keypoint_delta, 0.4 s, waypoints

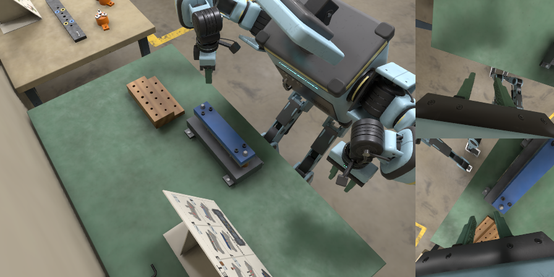R -19 807 812, 0 100 1, -5 1 -100, 40. L 346 855 435, 0 100 -1, -65 1 76, 42. Base. Camera 1028, -2 82 57, 100 3 0

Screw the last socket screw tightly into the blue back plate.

done
